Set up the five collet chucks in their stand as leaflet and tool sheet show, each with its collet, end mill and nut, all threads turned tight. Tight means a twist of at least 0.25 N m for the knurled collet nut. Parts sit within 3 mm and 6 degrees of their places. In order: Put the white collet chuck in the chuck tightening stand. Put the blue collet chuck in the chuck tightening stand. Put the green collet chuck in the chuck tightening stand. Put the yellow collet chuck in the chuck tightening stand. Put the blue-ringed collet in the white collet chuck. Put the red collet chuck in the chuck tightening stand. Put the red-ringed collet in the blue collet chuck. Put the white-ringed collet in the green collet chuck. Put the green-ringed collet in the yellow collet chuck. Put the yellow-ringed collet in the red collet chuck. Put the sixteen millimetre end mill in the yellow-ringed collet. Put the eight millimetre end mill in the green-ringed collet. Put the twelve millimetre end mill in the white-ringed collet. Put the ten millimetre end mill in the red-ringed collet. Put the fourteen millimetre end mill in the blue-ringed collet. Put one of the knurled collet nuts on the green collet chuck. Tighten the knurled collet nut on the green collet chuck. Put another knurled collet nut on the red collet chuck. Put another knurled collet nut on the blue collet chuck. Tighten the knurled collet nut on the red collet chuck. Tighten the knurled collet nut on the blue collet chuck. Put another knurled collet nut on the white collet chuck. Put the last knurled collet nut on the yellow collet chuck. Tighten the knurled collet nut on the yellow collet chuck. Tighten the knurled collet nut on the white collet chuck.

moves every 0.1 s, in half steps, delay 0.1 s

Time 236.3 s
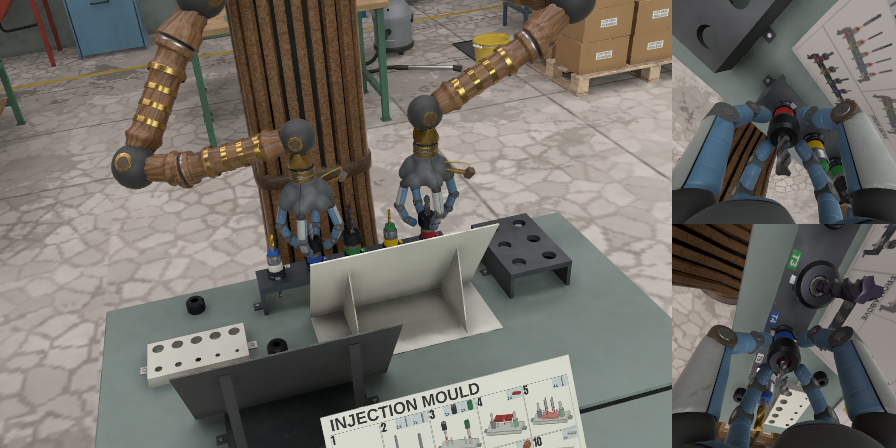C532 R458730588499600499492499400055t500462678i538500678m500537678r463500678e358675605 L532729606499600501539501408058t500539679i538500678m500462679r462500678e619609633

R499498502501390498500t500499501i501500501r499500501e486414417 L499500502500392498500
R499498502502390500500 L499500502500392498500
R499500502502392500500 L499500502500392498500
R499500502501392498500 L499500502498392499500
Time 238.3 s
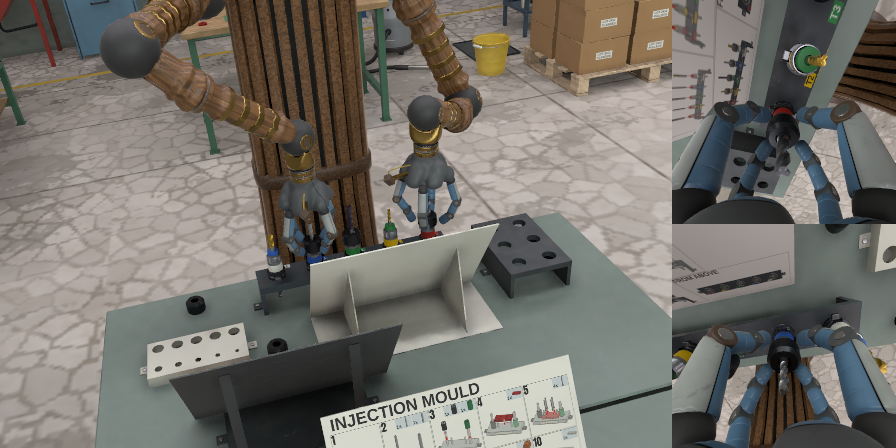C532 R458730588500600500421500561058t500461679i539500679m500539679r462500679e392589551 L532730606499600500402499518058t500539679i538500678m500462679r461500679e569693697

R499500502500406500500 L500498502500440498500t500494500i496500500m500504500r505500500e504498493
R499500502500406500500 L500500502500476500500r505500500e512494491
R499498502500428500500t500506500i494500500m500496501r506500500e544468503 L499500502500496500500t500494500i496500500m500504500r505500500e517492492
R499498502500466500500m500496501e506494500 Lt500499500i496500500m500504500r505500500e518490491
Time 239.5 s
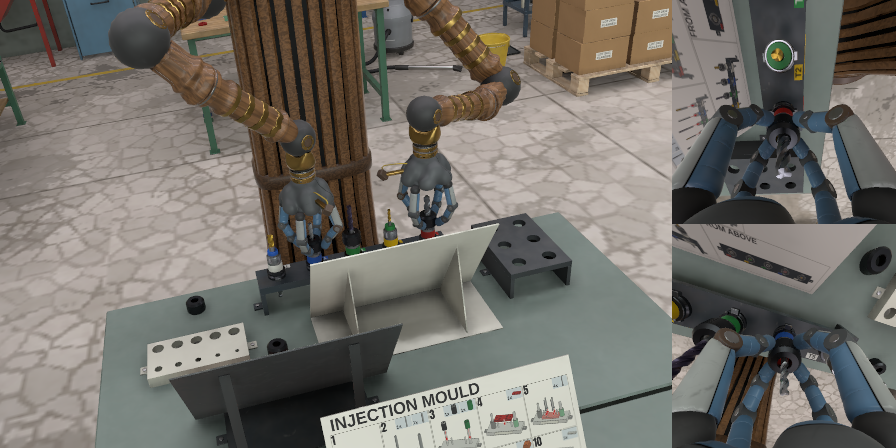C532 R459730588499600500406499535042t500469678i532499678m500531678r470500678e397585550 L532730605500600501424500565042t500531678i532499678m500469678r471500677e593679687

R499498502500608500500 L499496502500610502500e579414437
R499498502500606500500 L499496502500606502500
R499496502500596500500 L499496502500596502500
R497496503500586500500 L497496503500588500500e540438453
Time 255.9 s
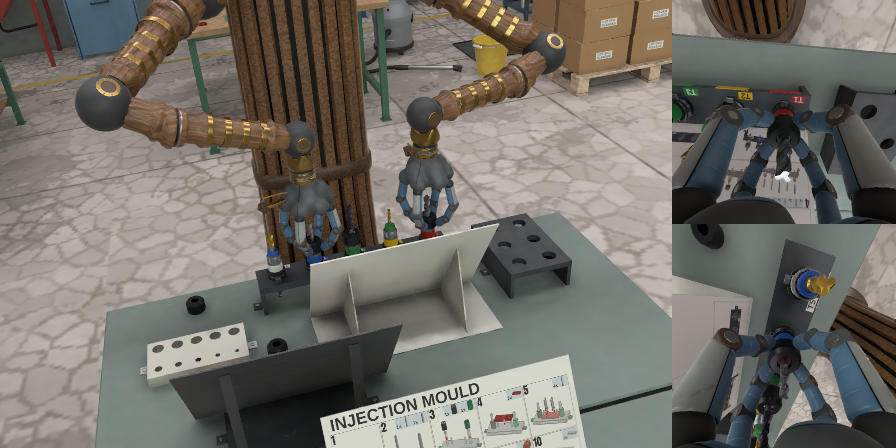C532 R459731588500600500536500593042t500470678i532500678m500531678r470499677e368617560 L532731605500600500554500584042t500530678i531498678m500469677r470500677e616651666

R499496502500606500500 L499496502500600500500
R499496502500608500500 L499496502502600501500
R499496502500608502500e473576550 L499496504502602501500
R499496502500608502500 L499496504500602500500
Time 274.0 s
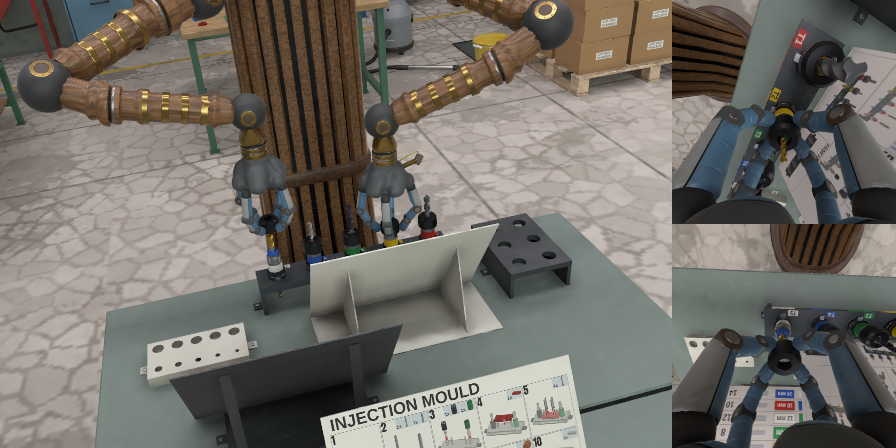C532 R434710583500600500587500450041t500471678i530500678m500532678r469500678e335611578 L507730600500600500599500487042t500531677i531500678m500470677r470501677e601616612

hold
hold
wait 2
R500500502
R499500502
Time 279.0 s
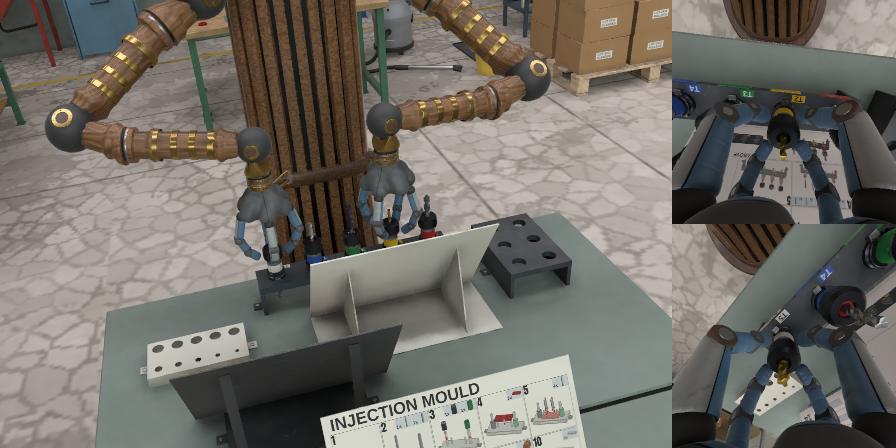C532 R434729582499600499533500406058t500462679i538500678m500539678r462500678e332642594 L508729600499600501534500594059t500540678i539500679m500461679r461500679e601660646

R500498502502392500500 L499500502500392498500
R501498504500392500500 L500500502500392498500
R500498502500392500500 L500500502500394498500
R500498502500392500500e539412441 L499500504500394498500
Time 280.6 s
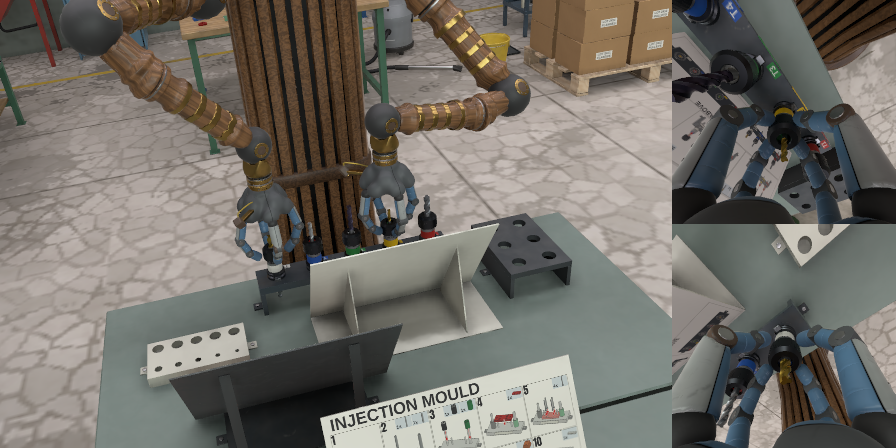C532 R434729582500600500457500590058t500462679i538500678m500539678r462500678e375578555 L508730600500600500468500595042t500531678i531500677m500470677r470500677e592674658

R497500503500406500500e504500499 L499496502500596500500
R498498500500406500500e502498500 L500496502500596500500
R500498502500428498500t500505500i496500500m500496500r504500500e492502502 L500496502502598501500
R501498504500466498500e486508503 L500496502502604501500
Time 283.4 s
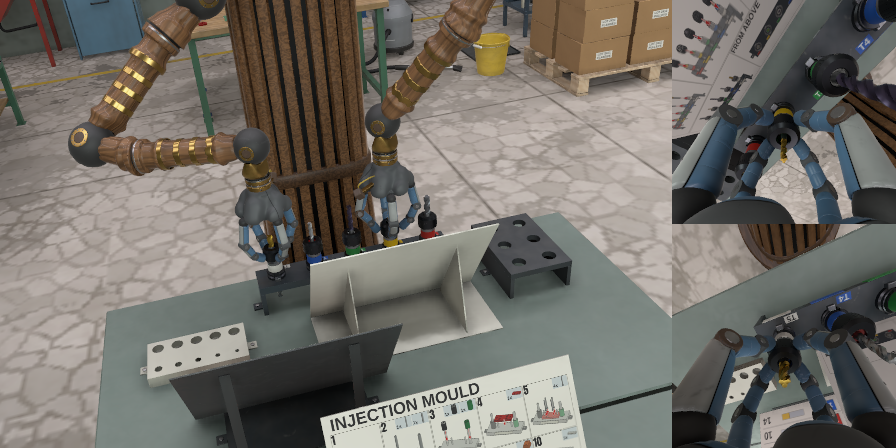C532 R434730583500600500559500419042t500470678i531500678m501531678r470501677e334661612 L507730600500600500401500490046t500533678i533500678m500467678r468500678e568575587

Lt500504500i504501500m500497499r496500500
Li503500500m500497499r497500500
R500496502500502500500
R500498502500532500500 Lt500501500i501500500m500498500r498500500
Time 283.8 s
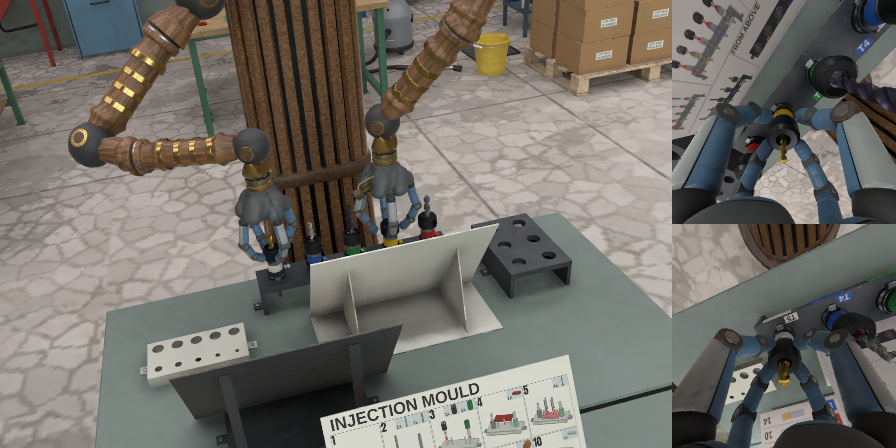C532 R434730582500600500559500420042t500470678i531500678m501531678r470501677e334661612 L507730600500600500401500490053t500537678i536501678m500464678r464500678e568576587

R500498502500576500500 Lt500502501i502500501m500498501r498500501
R500498502500602500500 L503500503500468500500m500498501r497500501
R500498502500610502500 L503500503500424500500t500502501m500498501
R502498501500610502500 L503500503500398500500i501500500
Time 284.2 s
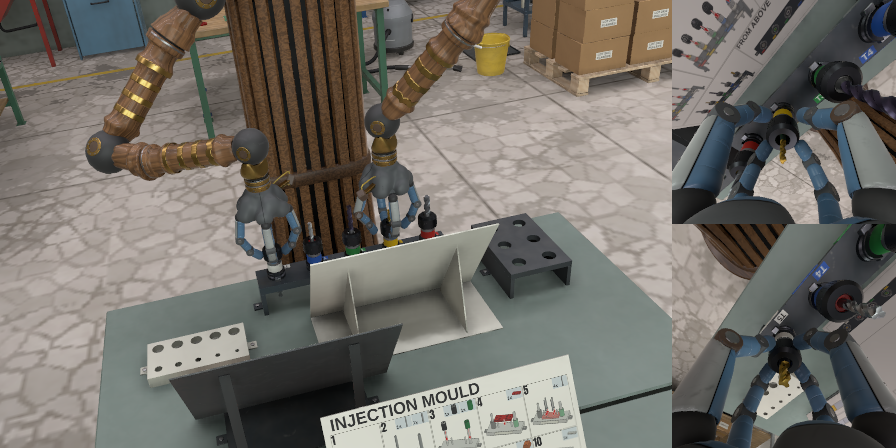C532 R434730583501600501505501400042t500470678i532499678m501531678r470501677e338671623 L507730600500600500404500472057t500538679i538500679m500462678r462500678e570577587

R502498501499608502500 L502500501500392500500t500501500
R500498502499608502500 L502500501498392500500
R500498502500608502500 L500500502498392500500
R500498502500604502500i482502491m499483491r516499492 L499500502500396500500
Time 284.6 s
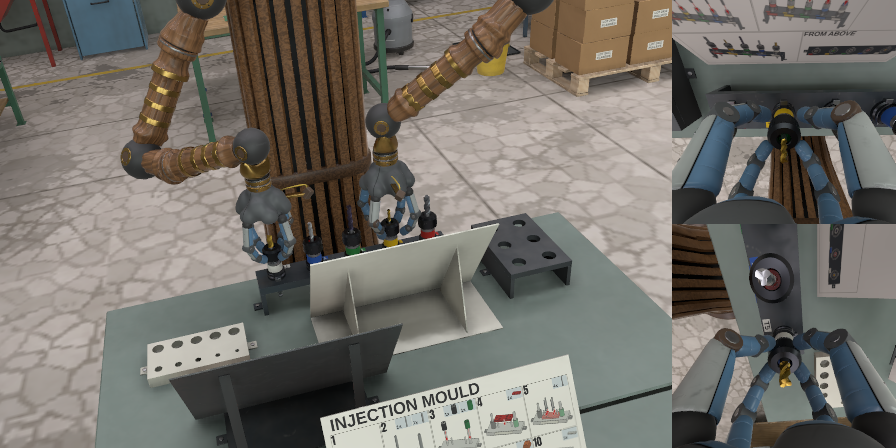C532 R434730583501600501429501429042t500470678i532499678m501531678r470501677e351687640 L508730600500600500455500411059t500539679i539500679m500461679r461500678e586591595

R500498500499598502500 L500500502500402500500
R500498500499594502500e537518524 L500500502500406498500
R499498502500594500500e511504503 L499500502500406498500r499500500
R498498500500584500500t500509496i488501495m500488495r511500495e501500496 L499500502498404500500
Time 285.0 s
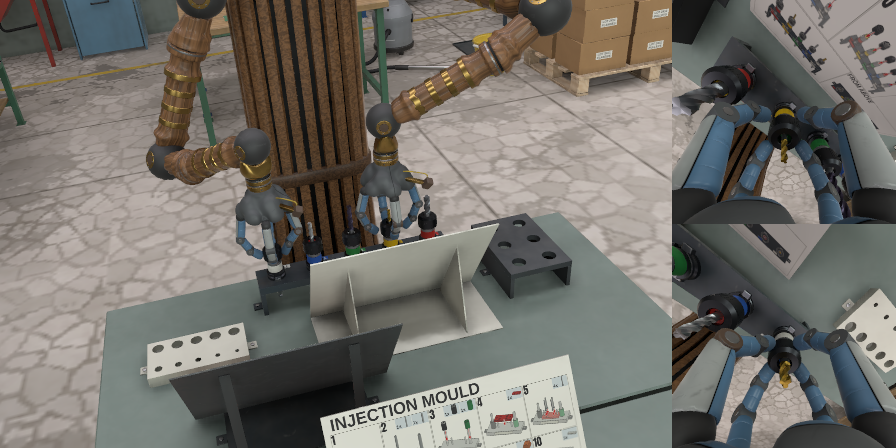C532 R434730583500600501400500496042t500470678i531500678m500531677r470500677e363694651 L508730600500600501528501404059t500539679i539500679m500461679r461500678e597606605

R498496500498550500500t500503499i496500499m500496499r504500499e495496489 L499500502498400500500
Rt500499500i501500500m500501500r500501500e487492483 L499498502500396500500
Rt500499500i501500500m500501500r499500500e485490481 L499500502500392500500
R499498502500488500500t500498499i502500499m500502499r499500499e480488476 L499500502500392498500
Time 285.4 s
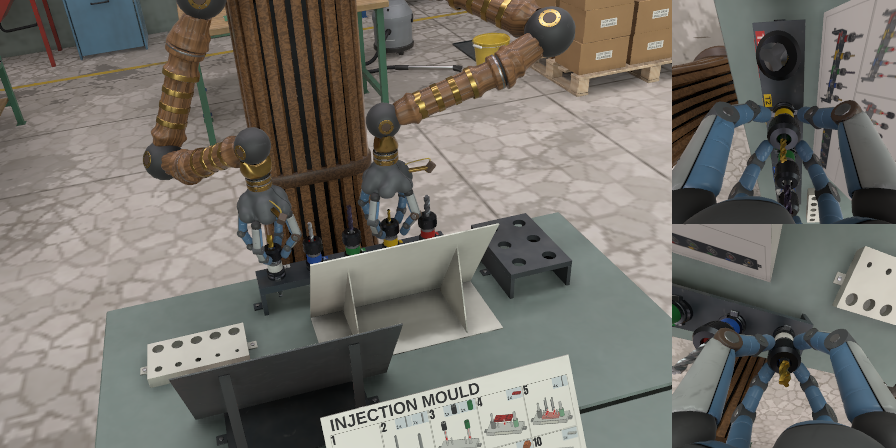C532 R434730583500600500404500528045t500468679i532500678m500532678r468500678e362694649 L508730600499600500588501452059t500539679i539500679m500461679r461500679e603622616

R499500502500448500500t500498499i503500499m500502499r499500499 L499500502500392498500
R498500500500408500500t500497499i504500500m500504500r497500499 L500500500500392500500
R499498502500392500500i503500500m500502500r497500500 L499500502500392500500
R500498502500390498500 L499500502500392498500
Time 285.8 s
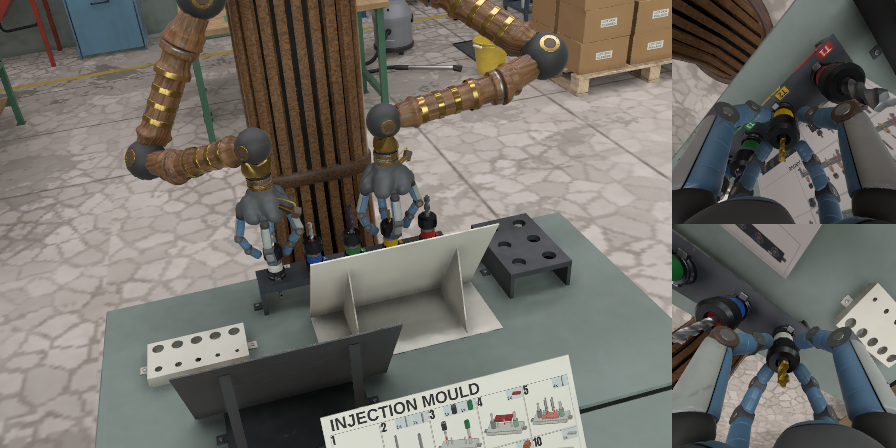C532 R434730582499600500402499482051t500465678i535500677m500535677r466500677e353688641 L508730600499600501595500532059t500539679i539500679m500461679r460500679e605640630

R501498504500390498500t500498501i501500501m500501501r498500501e436426417 L499500502498392499500
R501498504500388498500t500498501i502500501m500502501r498500501 L500500502498392499500
R500498502501388498500t500498501m500503501r498500501 L501498504500392500500
R500498502501390498500r498500501 L499500504500392500500e458578564
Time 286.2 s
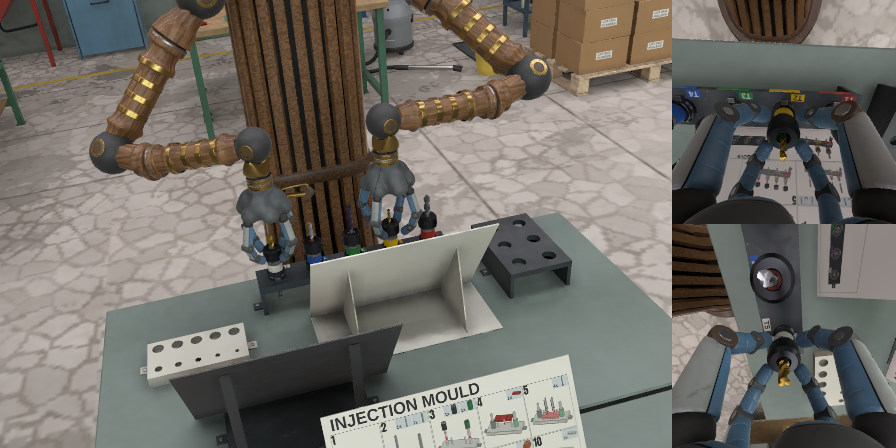C532 R434730582499600499447499415054t500463678i537500678m500537678r463500678e340673623 L508730600500600500540500591059t500539679i539500679m500461679r460500679e601659645

R501498504501390498500 L500500502500392498500
R501498504502392500500t500499500 L500500502500394498500
R500500502500402500500e489438441 L499500502500404498500
R500498502500412498500 L499500502500414498500
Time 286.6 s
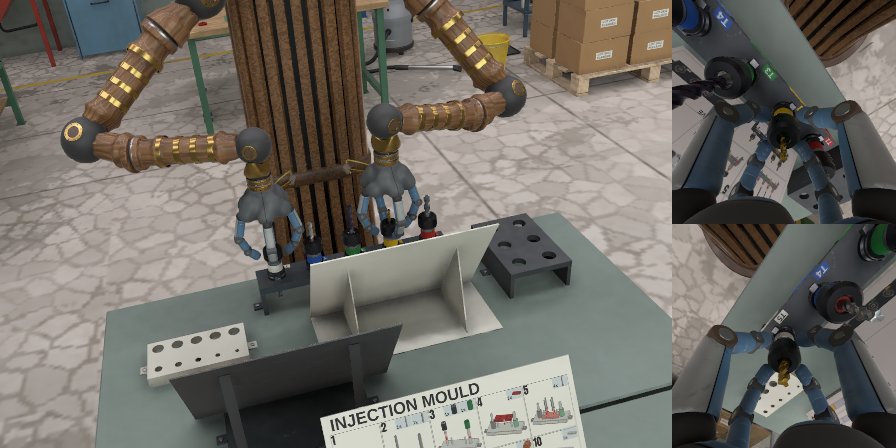C532 R434730582499600500525500403057t500462679i538500678m500538678r462500679e333655606 L508730600499600501461499592059t500539679i539500679m500461679r460500679e591676660

R499498504501410498500 L501500504500412498500
R501498504502400500500 L501498504500402498500
R502498501500394500500 L501498504500420498500t500495500i495500500m500504500r505500500e443538535
R500498502500392500500 L500500502498460499500r509500500e483510506
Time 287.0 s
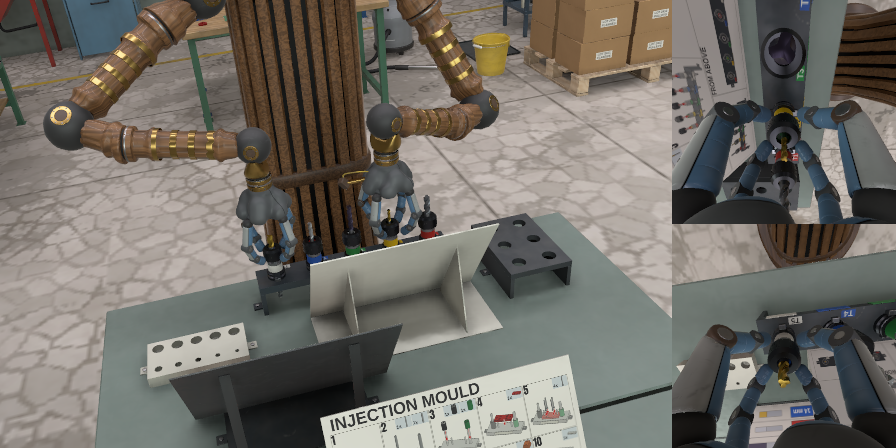C532 R434730583500600500583500445057t500461679i538500678m500538678r462500679e333641593 L507730600499600501411499546059t500539679i539500679m500461679r461500679e576689673

R500498502500392498500 Lt500495500m500505500r504500500e512492489
R500498502500392500500 Lt500495500i495500500m500505500r505500500e518488483
R501498504500392500500 L501498504500526500500t500496500m500505500r503500500
R503498503502392500500 L501498504500570500500t500498499i497500499m500502499r503500499e558456453
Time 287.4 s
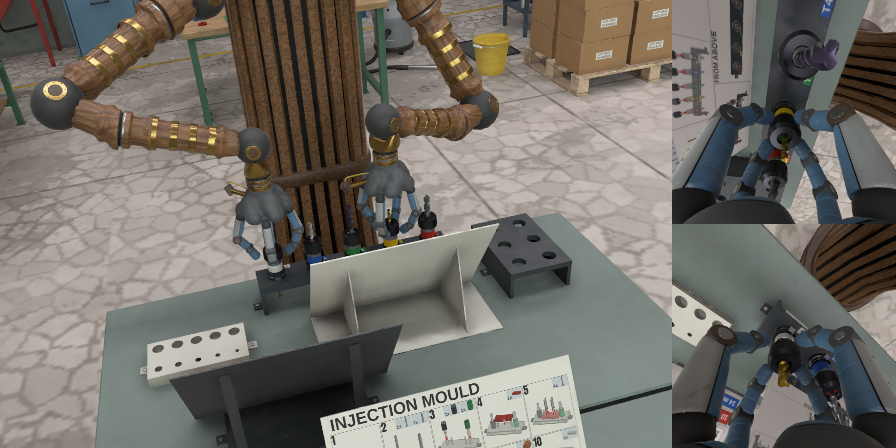C532 R434730582500600499597501524058t500461679i538500678m500538678r462500679e337622579 L507730600500600500408500539047t500533679i533500679m500467679r467500679e576689673

R501498504502392500500 L500500502500600500500t500494497i490500495m500508496r510500496
R500498502500392500500 L500500502500610500500t500489494i483500491m501515492r516500492
R500498502500392498500e561418454 L500498502500612502500t500488494i482501491m501517492r517500491
R500496502500392498500 L500498502500610502500i482501491r517499491
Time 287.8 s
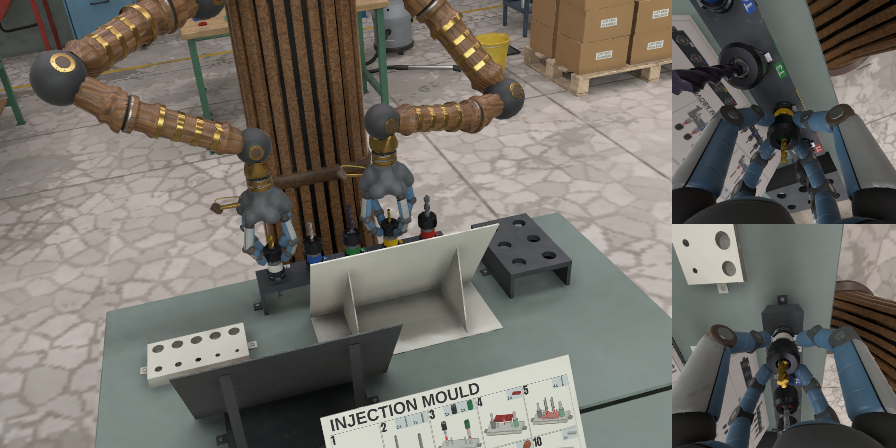C532 R434730582500600500548500588058t500461679i538500678m500538678r462500679e347605567 L507730600501600500457501591042t500531678i531499678m499469677r470500678e590677660

R500496502500392500500 L500496502500610502500
R499498504500392500500 L500496502500610502500
R499498502500396500500 L500496502502608501500r517500492
R499498502500400500500 L500496502502604500500e527414427
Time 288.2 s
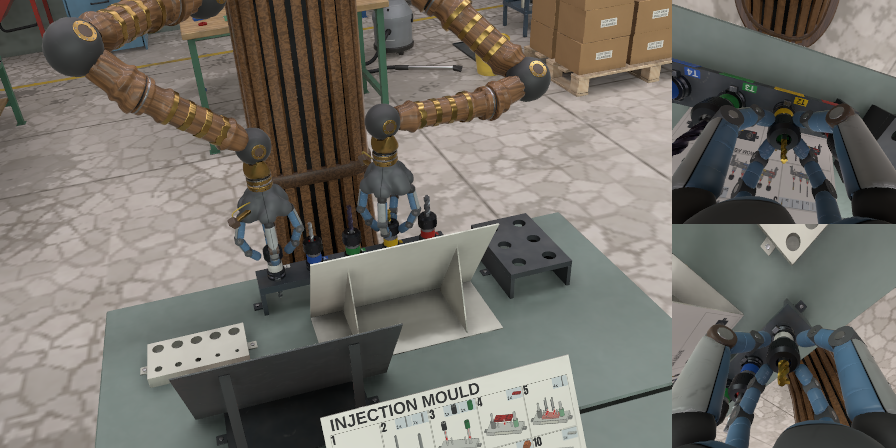C532 R434730582500600500468500595058t500461679i538500678m500538678r462500679e363588559 L507730600500600500538500593042t500531678i531500678m500470677r470500677e601660646

R500498502500402500500e568456483 L500496502500600500500
R501498504500404500500e533478492 L501496504500598500500
R499498504500412500500t500502500i498500500m500498500r503500500e510494498 L501496504500598500500
R497500503500446500500t500504500i496500500m500496500r505500500e494506501 L499496502500602500500
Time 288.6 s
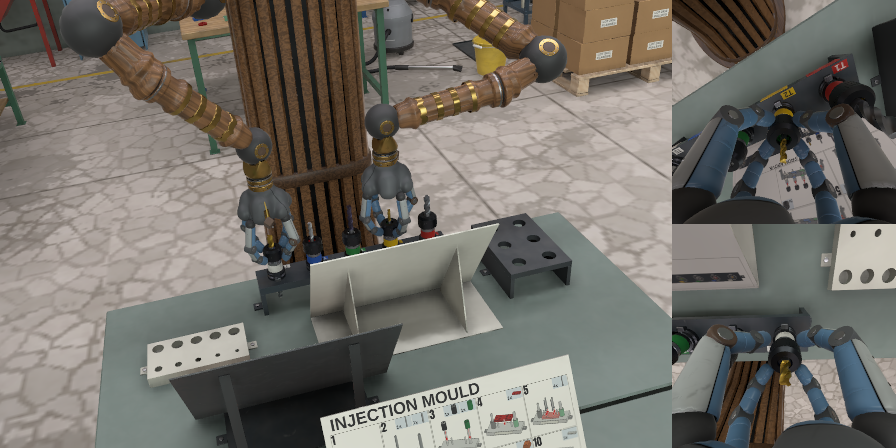C532 R434730582500600500412500548057t500461679i538500678m500538678r462500679e375579555 L507730600500600500591500541042t500531678i531500678m500470677r470500677e605642631

R499500502500482500500t500504500e482510502 L500496502502606500500
Rt500504500i496500500m500496500r505500500e481516505 L500496502502608500500i482502492
R500498502500508500500t500504500i496500500m500496500r504500500e477518506 L500496502500610500500
R500498502500548500500t500504500i496500500m500496500 L500496502500610500500
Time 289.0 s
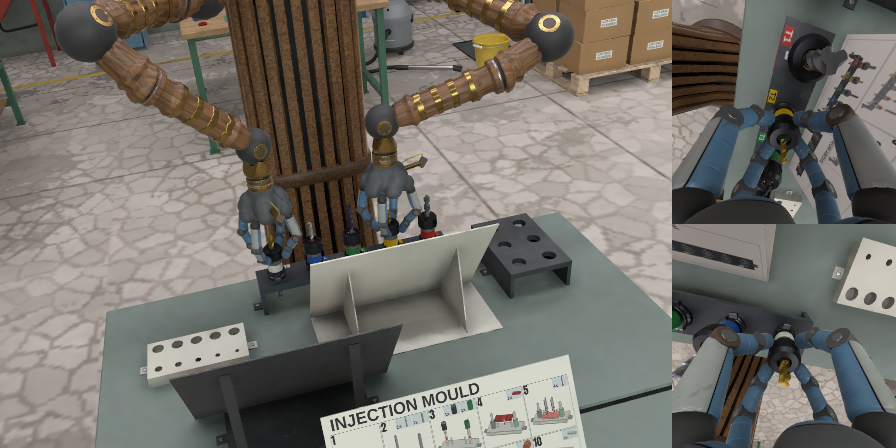C532 R434730582500600500406500534048t500466679i534500679m500534679r467500679e372581556 L507730600500600500593500463042t500531678i531500678m500470677r470500677e603625618

R499498502500588500500t500502499i496500499m500497499r504500498 L500496502500608500500
R499500502500606500500t500506497i489500495m500490495r511500495 L500496502500608500500
R499500502500608500500t500511494i482501491m500483491r518500491 L500496502500608500500
R499500502498608500500t500512494i481501491m500483492r519500491 L500496502500608500500
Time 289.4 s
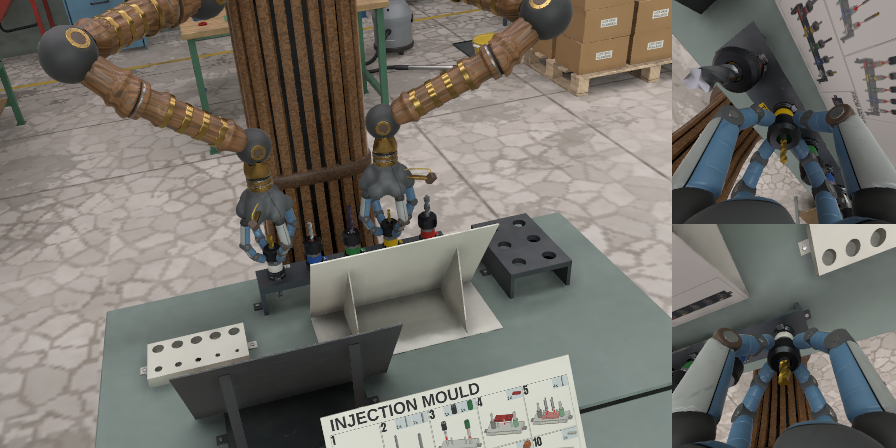C532 R434730582500600501446499584043t500468678i532499678m500531678r470500678e358591560 L507730600500600500536500407042t500531678i531500678m500470677r470500677e597608606

R499498502498608500500 L500496502500608500500
R499498504500608500500i483501492r518499491 L500496502500610500500e437422452
R499498502500610500500 L500496502500610500500
R499498502500610502500 L500496502500608500500
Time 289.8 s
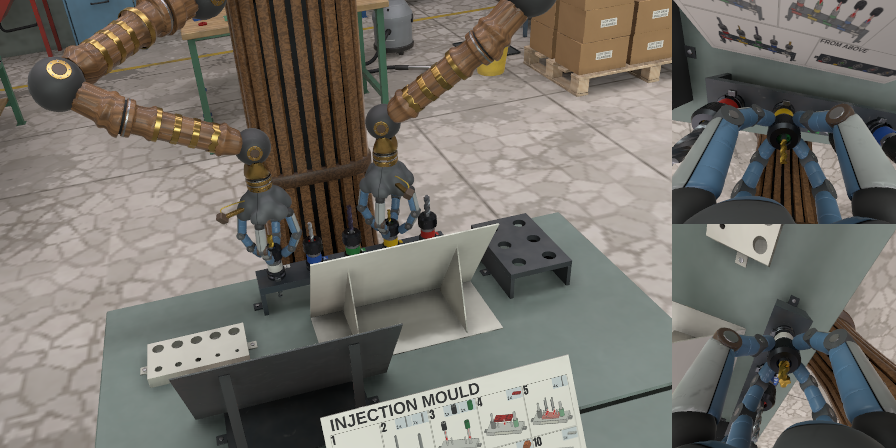C532 R434730582500600500525499597042t500469678i531499678m500530677r470500678e344609570 L508730600500600500455500411042t500531678i531500678m500470677r470500677e586592596

R500498502500606502500 L500496502500606500500
R500498502500602502500 L500496502500602500500i482503491m501515493r517499492
R501498504499598502500 L499496502500596500500t500490495i483502492m501514494r515499493e450458480
R501498504498598500500 L499496502500566500500t500495498i492501497m500506498r507500497e480484493
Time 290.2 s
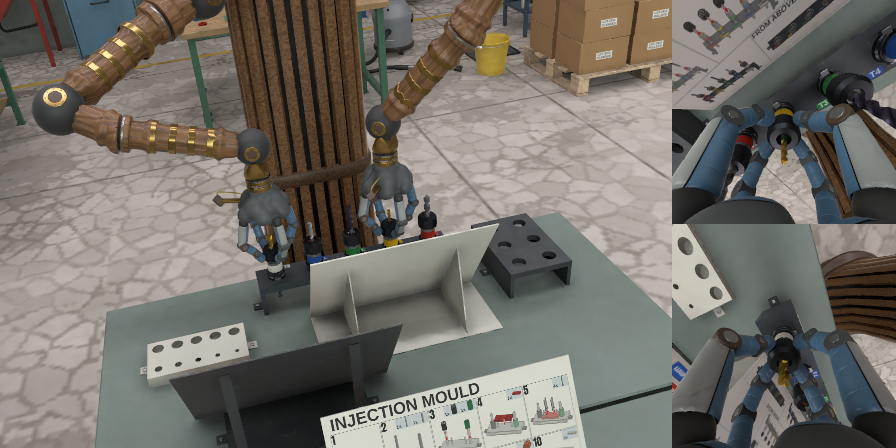C532 R434730582500600501587499549042t500469677i531500678m500531677r470500678e335626582 L508730600500600500405500470042t500531678i531500678m500470677r470500677e571578588

R500496502500604500500 L500496502500526500500t500501500i500499500m499500500r500501500
R500496502500608502500 Li501500500m500499500r499500500
R500498502500608502500 Lt500502500i502500500m500499500r499500500
R501498504500608502500 L500498502498468500500t500502499i502501499m500499499r498500499
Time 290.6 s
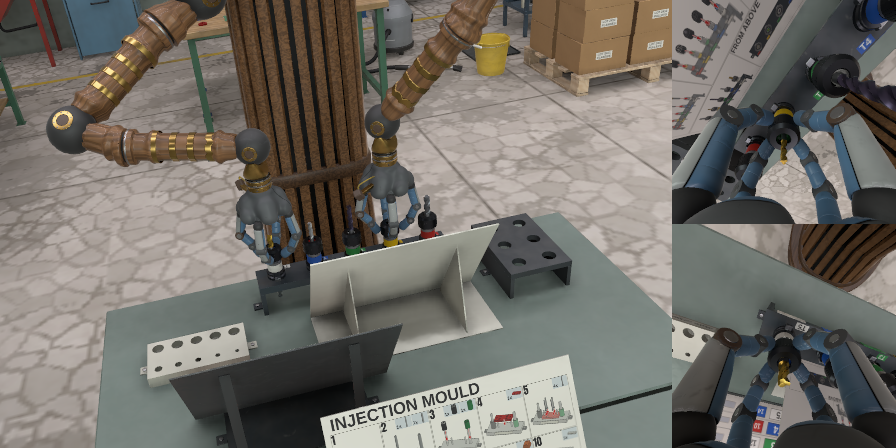C532 R434730582500600500596500472042t500469677i531500678m500531677r470500678e332644597 L507730600500600500401500490046t500532678i533500678m499467678r468500678e568576587

R500496502500608502500 L501500504500422500500t500504500i504501499m500497499r497500499
R500498502500608502500i482502491m499484492 L501502504500396502500t500505500i505500500m500495499r494501500
R502498501499608502500 L503500503500392500500t500504501i505500501m500494501
R501498504499608502500 L503500503498392500500t500503501m500496501r496500501
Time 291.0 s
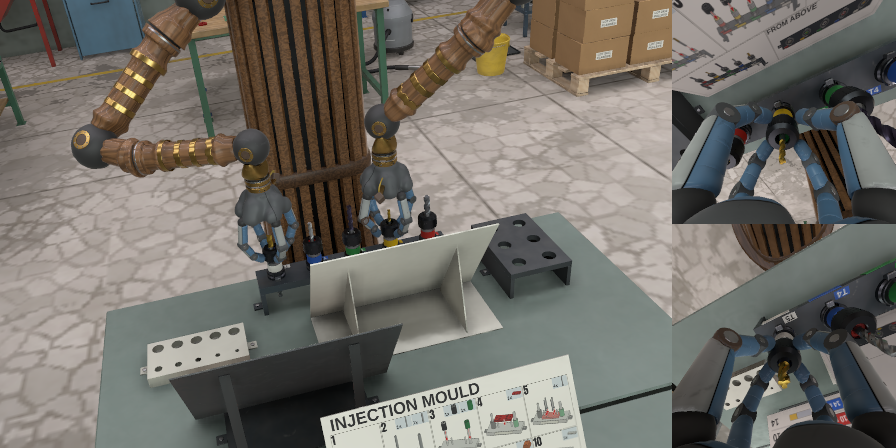C532 R434730582500600501544501410042t500469677i531500678m500530677r470500678e335663614 L507730600500600501423500436054t500537678i537500678m500463677r464500678e579584591

R500498502500608500500 L500500502498392500500
R500496502500608500500 L500500502500392500500r499500501
R500498502500608502500 L500500502500392500500
R500498502500608502500 L500500502498392500500
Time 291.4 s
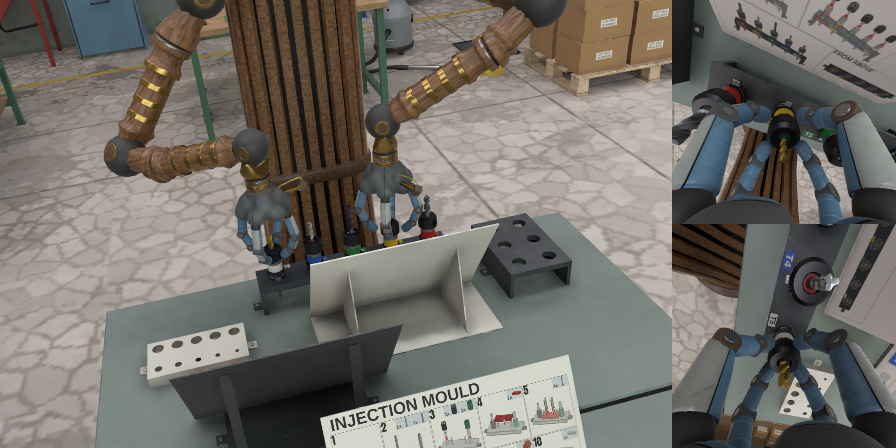C532 R434730583501600500464501407042t500469678i531500678m500530677r470500678e344680632 L507730600500600501495501400059t500539679i539500679m500461678r461500679e593600601

R500498502500608502500 L500500502498392500500
R500498502499604502500e577550563 L499500504500396500500e528572547
R500498500499598502500e568538549 L499500502500402500500
R500496500500594500500e538520521 L499500502500406498500
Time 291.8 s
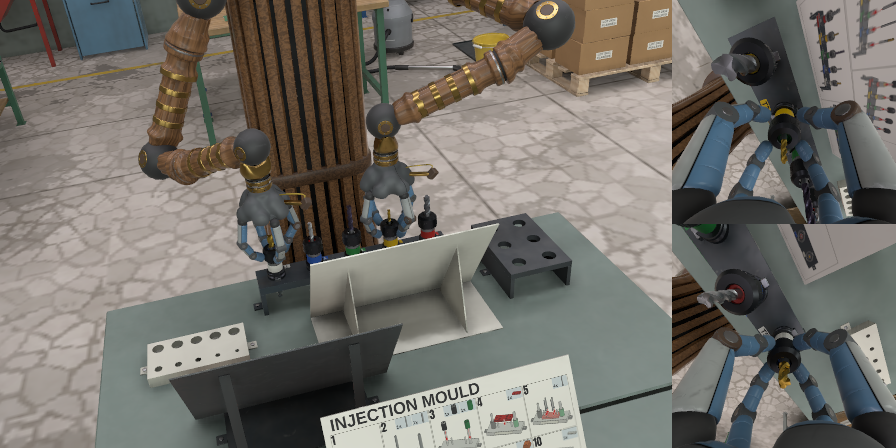C532 R434730583500600500408500461041t500469678i531500678m499530677r470500678e359692648 L508730600499600500569501427059t500539679i539500679m500461678r460500679e602616612

R498496500500594500500e513506503 L499500502500406498500
R498498500500584502500e505502497 L498500500500416500500
R499498502500550500500 L500500500500450500500
R500496502498516500500 L500500502
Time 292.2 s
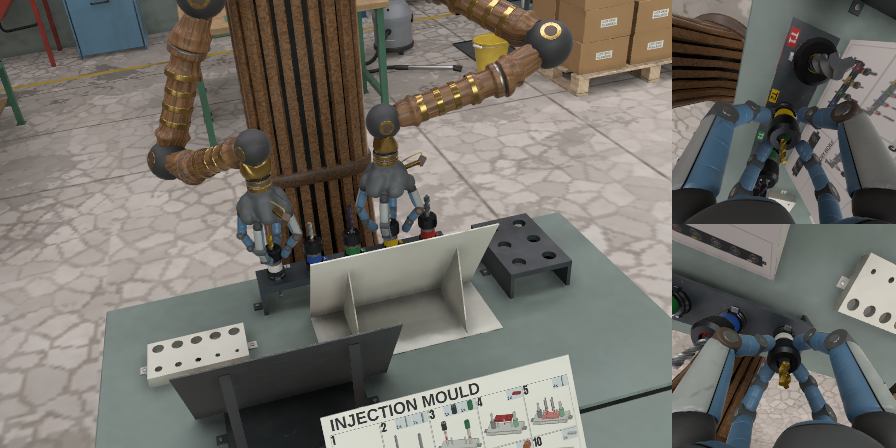C532 R434730583500600501403500525041t500469678i531500678m499530677r470500678e364695651 L508730600499600501599501484059t500539679i539500679m500461678r460500679e605631623

hold
R498498500
hold
Ri482501491m501485493r518500492
L497498503
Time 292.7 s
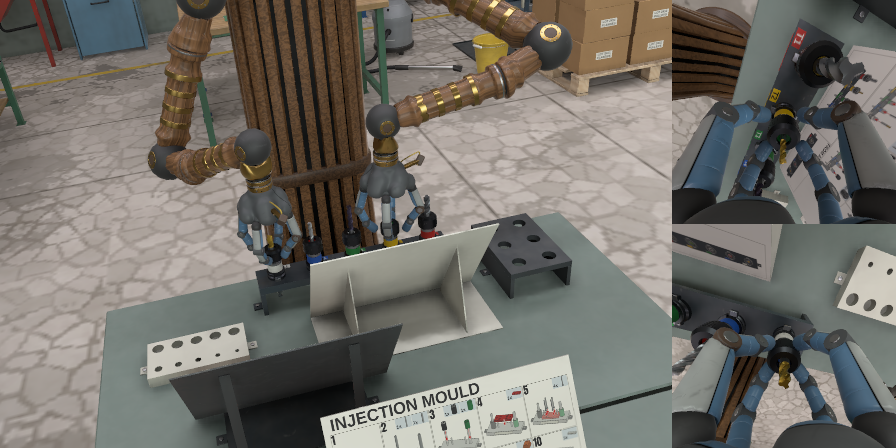C532 R434730583500600500404500527041t500469678i531500678m499530677r470500678e364695651 L508730600500600500599500486059t500539679i539500679m500461678r460500679e605632624

hold
hold
Ri483501492m501486494r517500492 L498500500500492500500
Rt500505498i492500497m501493498r508500497e491496490 L498500500500454500500
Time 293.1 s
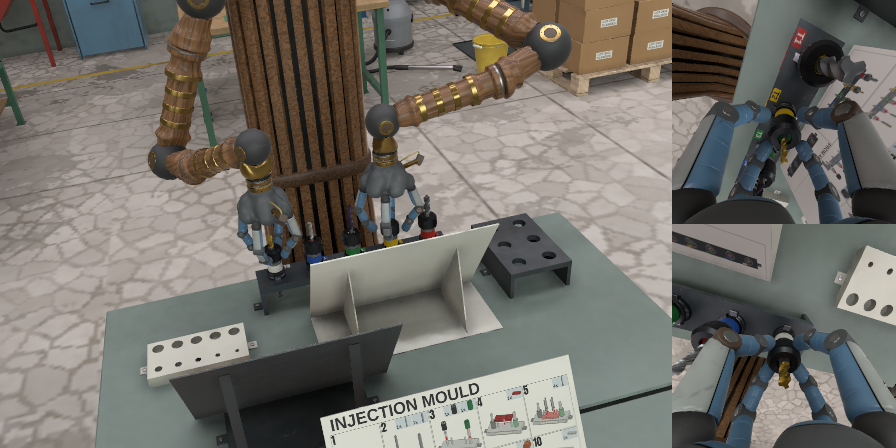C532 R434730583500600500404500527042t500469678i531500678m499530677r470500678e364695651 L507730600500600500599500486059t500539679i539500679m500461678r460500679e605632624

Rt500499500i501500500m500499500r501500500e484492483 L499498502500414500500
Rm500501500r499500500e484492483 L500498502498394500500
R498498500500492500500t500499500i502500500m500501500r499500500e481490482 L500500502498390499500
R499498502500454500500t500498499i502500499m500502499r499500499e462476462 L499500502500392498500
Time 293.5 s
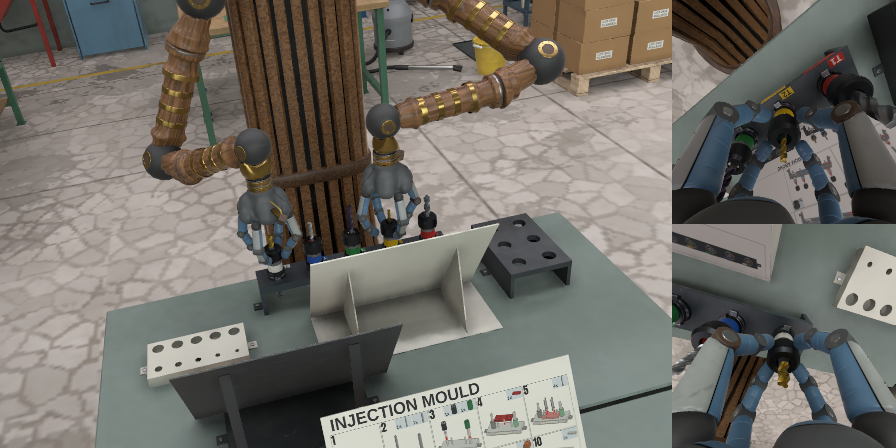C532 R434730583500600500404500527045t500467678i532500678m499532678r467499679e362693649 L507730600499600500587501549059t500539679i539500679m500461678r460500679e605645633

R499500502500412498500t500497499i503500499m500503499r498500499 L499500502500392500500
R499500502500394498500t500497500i503500500r497500500 L498500500500392500500
R499498502500390498500t500499500r498500500 L499500502500392498500
R500498502500390498500t500499501i503500501m501503501r497501500 L499500502500392498500
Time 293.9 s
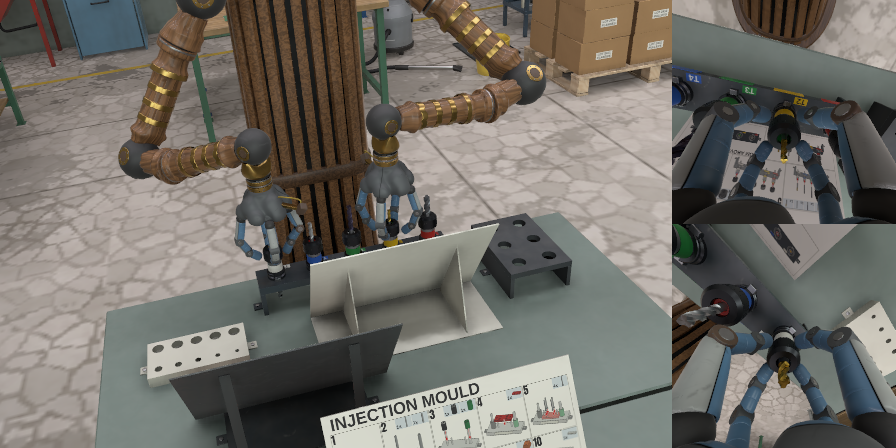C532 R434730583499600500407499464051t500464677i535500677m499534677r465499678e350686638 L507730600499600501523500597059t500539679i539500679m500461678r461500679e599663649

R500498502500390498500t500498501r497501501 L501500504500392498500
R500498502500390498500i502500501m501503502 L500500502500392498500
R500498502500390500500i502500501e458416412 L500500502500392498500
R501500504502390500500r499500500 L499500504500392498500
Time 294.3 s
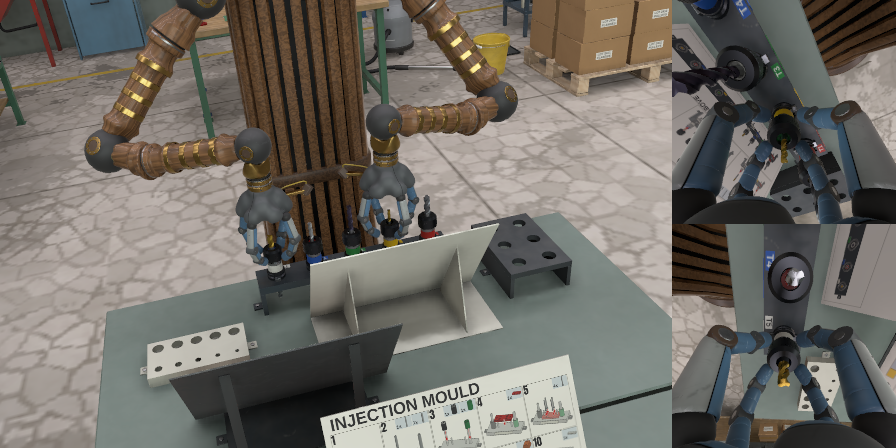C532 R434730582499600499463499407055t500462678i538500678m500537678r462500679e338670621 L507730600499600501444499583059t500539679i539500679m500461678r461500679e586681664

R501500504501390498500t500499500m500501500 L499498502500400498500t500497500i498500500m500501500r503500500e428550549
R500498502501390498500 L499498502500438498500t500495500i496500500m500507500r505500500e462524520
R499496502500390500500 L500500502500478498500t500495500i496500500m500509501r505500500e499500496
R501498504500390500500 Lt500495500i496500500m500504500r505500500e517490485
